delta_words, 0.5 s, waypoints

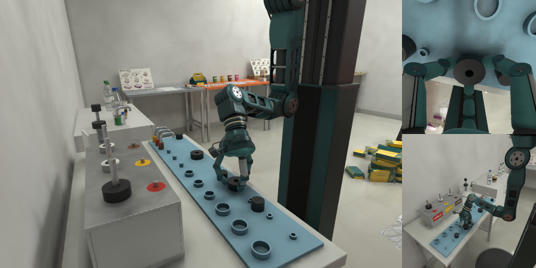R 90 344 595, 0 100 0, -21 0 98, 46, tips 0 -31 152, 27 16 152, -27 16 152. Base. Camera 376, -1 31 95, 100 4 0

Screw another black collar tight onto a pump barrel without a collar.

R left 72 up 65 near 21 cw 2 close 15t500512496i483491493m517490493 B500500500
